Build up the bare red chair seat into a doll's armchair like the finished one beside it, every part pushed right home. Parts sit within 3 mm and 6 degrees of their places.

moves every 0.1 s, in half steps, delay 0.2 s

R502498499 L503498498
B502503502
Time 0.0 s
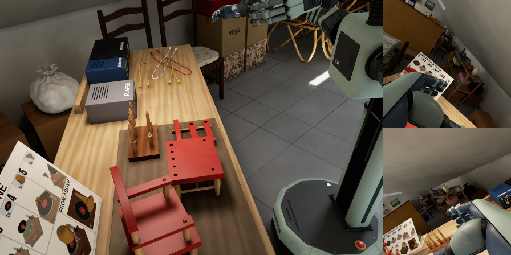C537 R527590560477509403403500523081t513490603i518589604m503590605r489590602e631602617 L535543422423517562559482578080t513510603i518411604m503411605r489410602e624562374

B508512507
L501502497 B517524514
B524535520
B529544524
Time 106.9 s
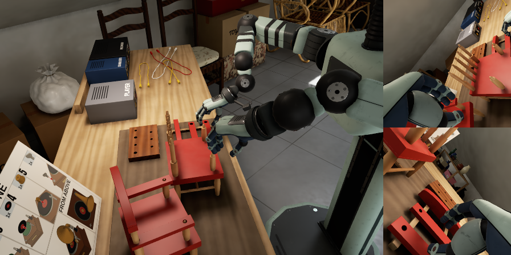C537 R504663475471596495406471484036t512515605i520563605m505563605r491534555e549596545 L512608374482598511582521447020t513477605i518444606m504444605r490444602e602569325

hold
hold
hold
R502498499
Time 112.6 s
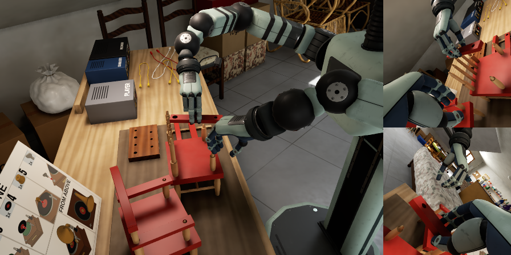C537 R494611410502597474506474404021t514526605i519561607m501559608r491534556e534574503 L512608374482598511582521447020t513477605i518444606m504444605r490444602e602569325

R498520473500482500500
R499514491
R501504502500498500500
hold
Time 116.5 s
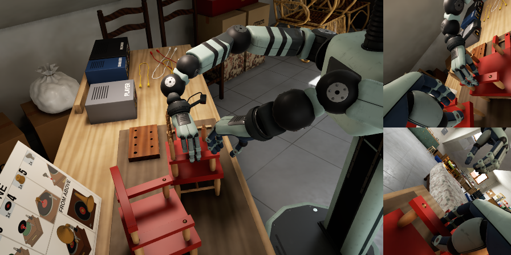C537 R492636402508596474526473407021t514527605i519561607m501559608r491534556e531587485 L512608374482598511582521447020t513477605i518444606m504444605r490444602e602569325

Rt499500500i500499500m500499500
Rt500499500i500501500m500501500
hold
Ri500502500m500502500
Rt500499500
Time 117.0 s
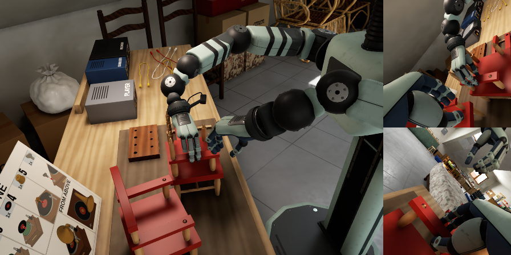C537 R492636402508596474525473407023t513525606i519561607m501559608r491534556e531587485 L512608374482598511582521447020t513477605i518444606m504444605r490444602e602569325

Rt500496500i499504500m499504500
Rt500493500i500504499m501505499
Rt499494499i501500498m503502498
Ri501497498m503499498
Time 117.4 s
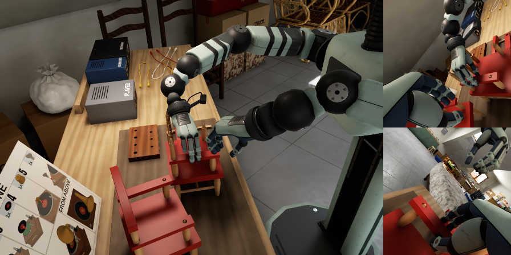C537 R492636402508596474525473407026t514524605i518563607m501561608r491534556e531587485 L512608374482598511582521447020t513477605i518444606m504444605r490444602e602569325

Ri501496499m503497498
hold
hold
hold
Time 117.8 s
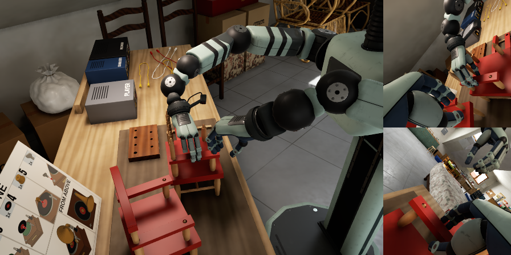C537 R492636402508596474525473407032t513518605i519562605m504562606r491534556e531587485 L512608374482598511582521447020t513477605i518444606m504444605r490444602e602569325

R503476517501510502500t500497500i500502500m500502500
R504452530501518502500e498482550
R503444547498528501500
R505452558498534501500
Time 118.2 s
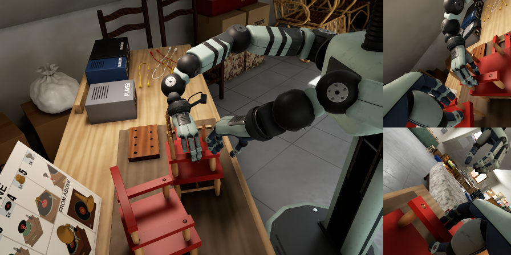C537 R492635402507596474523473407032t513517605i520562605m505562605r491534556e531585487 L512608373482598512582521447020t513477605i518444606m504444605r490444602e602569325

R503460562500538500500
R503470562500538500500
R503486559500538500500
R502498557500538500500
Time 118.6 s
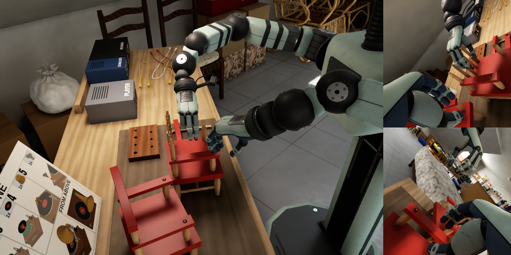C537 R492625413500596472501472404036t513515605i520563605m505563605r491534556e532582506 L512608374482598511582521447020t513477605i518444606m504444605r490444602e602569325

R502508557500538500500
R503516559501536502500
R502524560501538502500
R502530560500538500500
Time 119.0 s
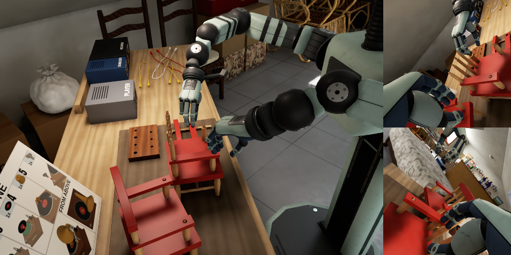C537 R492624425492596473474472408036t513515605i520563605m505563605r491534556e536583521 L512608374482598511582521447020t513477605i518444606m504444605r490444602e602569325

R502538557500538500500e519524542
R502542557500538500500e519526538
R502546557500538500500e520524537
R502548557498538501500e517526532
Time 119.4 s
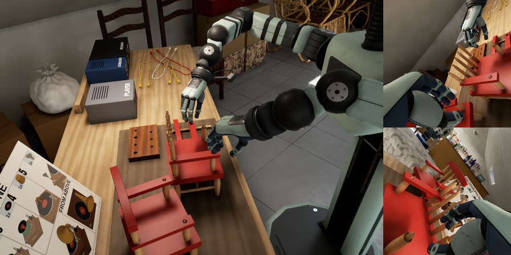C537 R492630438485596477450472418036t513515605i520563605m505563605r491534556e541586532 L512608374482598511582521447020t513477605i518444606m504444605r490444602e602569325

R502550557500538500500
R502548557500538500500
R502550557501538502500
R502550557501538502500
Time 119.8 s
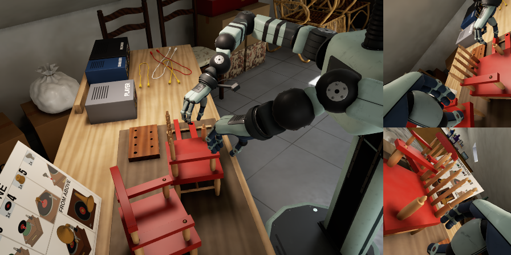C537 R492640450479596481429472436036t513515605i520563605m505563605r491534556e545591540 L512608374482598511582521447020t513477605i518444606m504444605r490444602e602569325

R501550556500538500500
R501552556500538500500
R500556557500538500500
R502558553500536500500
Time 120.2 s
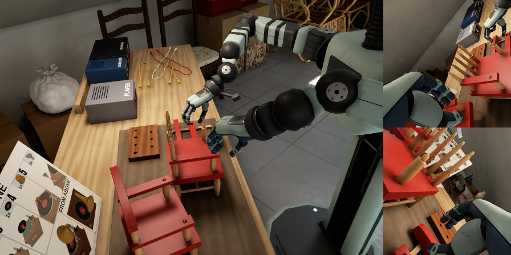C537 R491651462474596488414471458036t513515605i520563605m505563605r491534556e548595544 L512608374482598511582521447020t513477605i518444606m504444605r490444602e602569325

R502554541500528500500
R502546529501520502500e500530500
R501528516e500520500
Re500510500
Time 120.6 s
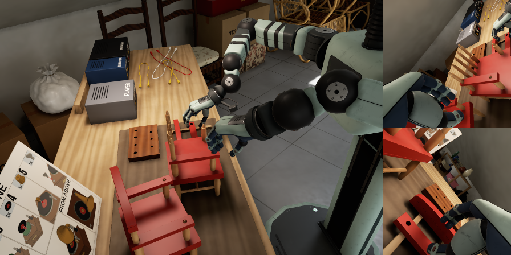C537 R491663473472596495406471480036t513515605i520563605m505563605r491534556e549600545 L512608374482598511582521447020t513477605i518444606m504444605r490444602e602569325

hold
hold
hold
hold
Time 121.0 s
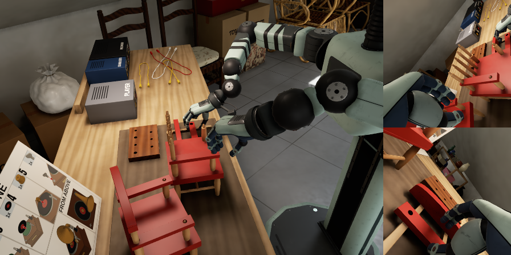C537 R491667475471596496406471485036t513515605i520563605m505563605r491534556e549602545 L512608374482598511582521447020t513477605i518444606m504444605r490444602e602569325

R502498499
R501500497
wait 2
R502498499
hold
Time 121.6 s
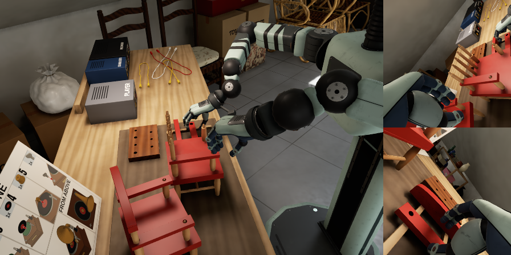C537 R491667474471596496406471484036t513515605i520563605m505563605r491534556e549603545 L512608374482598511582521447020t513477605i518444606m504444605r490444602e602569325

R502510499497500499500t500502500i500499500
R502532499t500506499i500497499m500498499r500500499
R503536501t500502500i500498500m500499500
R503520501t500503500i500498500m500499500
Rt500508499i500496500m500496500r500500498
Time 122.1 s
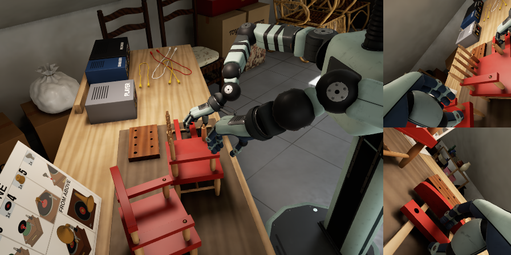C537 R491671474472596495405471485032t513518604i520562605m505562605r491534555e549604545 L512608374482598511582521447020t513477605i518444606m504444605r490444602e602569325

Rt499500500i501500500m501500500r500500501
Rt500498500i500501500m501500500
hold
Rt501506501i498497501m498496501
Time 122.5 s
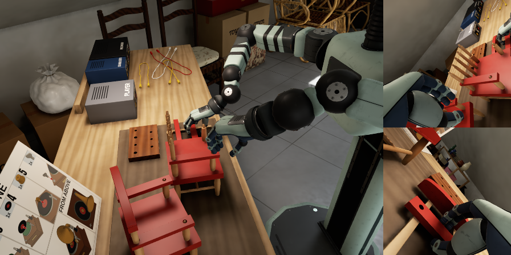C537 R491673474471596495406471485026t512521604i520560605m505561605r491534555e549605545 L512608374482598511582521447020t513477605i518444606m504444605r490444602e602569325

Ri499497501m498497501
Rt501508500m498496501
Rt501506499i500497500m498496500
Rt501509498m498496500
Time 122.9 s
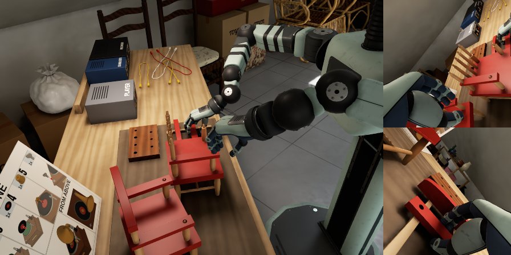C537 R491673474471596495406471485023t513523605i519559606m504559606r491534556e549605545 L512608374482598511582521447020t513477605i518444606m504444605r490444602e602569325

Rt501511498m498496501
Rt500512497i500497500
Rt500512497m500496500
hold
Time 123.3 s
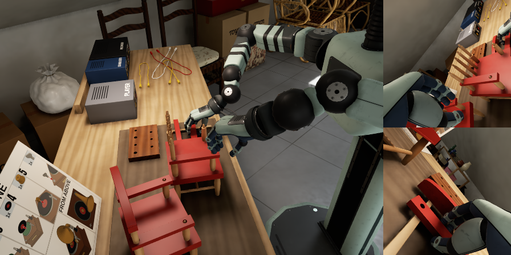C537 R491673474471596495406471485021t514526605i519560607m501558608r491534556e549605545 L512608374482598511582521447020t513477605i518444606m504444605r490444602e602569325

Rt499510497
hold
hold
R502478499
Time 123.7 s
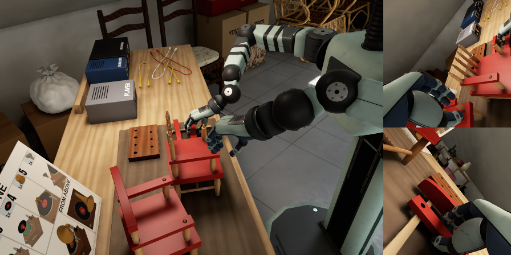C537 R491673474471596495406471485021t513527605i519560607m501559608r491534556e549605545 L512608374482598511582521447020t513477605i518444606m504444605r490444602e602569325

R501454497500496500500
R500430488500486500500
R501416478500474500500
R500414474500466500500
